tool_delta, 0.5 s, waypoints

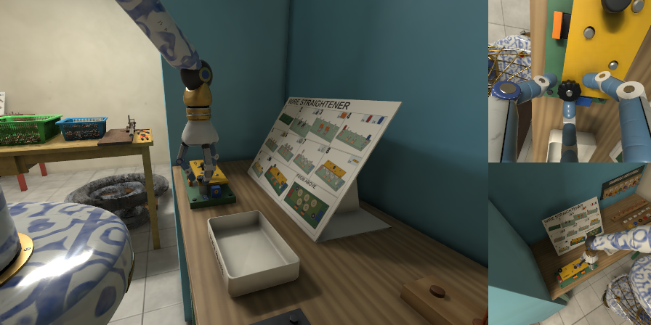R -110 214 578, 0 100 1, 100 0 -2, 36, tips 0 -26 147, 23 13 147, -22 12 147. Base. Camera 280, 0 29 96, 100 -1 0

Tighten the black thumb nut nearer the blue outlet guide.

R500500499500500371499t500500500i500500500m500500500 B500500500
